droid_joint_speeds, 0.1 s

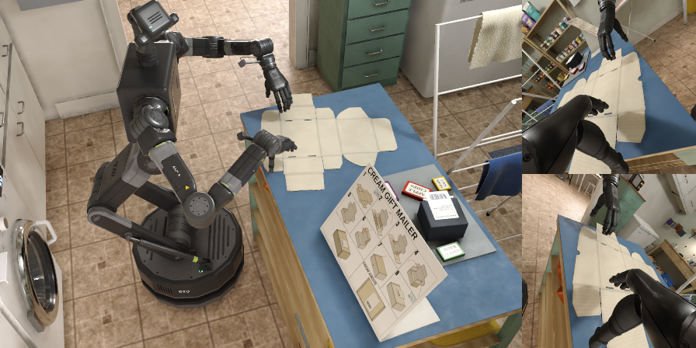R joints 51 54 -48 114 81 -65 -15, 438 -160 55, 3 6 -100, 46 88 7, 96, tips 15 -12 123, 21 106 124, 4 106 125, -13 107 122, -28 104 102. L joints 42 48 -34 114 76 -74 -16, 437 161 53, 3 -6 -100, -47 88 -7, 96, tips 15 12 123, 21 -106 124, 4 -106 125, -13 -107 122, -28 -104 102. Torso joints 279. Base. Camera 402 -1499 1412, -2 68 -73, 100 -2 -4

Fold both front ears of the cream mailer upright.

[0.00, 0.00, 0.00, 0.00, 0.00, 0.00, 0.00, 0.00, 0.000, 0.000, 0.000, 0.000, 0.000, 0.000, 0.000, 0.000, 0.000, 0.000, 0.000, 0.000, 0.000, 0.000, 0.000, 0.00, 0.00, 0.00, 0.00, 0.00, 0.00, 0.00, 0.00, 0.000, 0.000, 0.000, -0.010, 0.000, 0.000, 0.000, 0.079, 0.000, 0.000, 0.040, 0.005, 0.000, 0.010, 0.005, 0.000, 0.000, 0.000, 0.00]
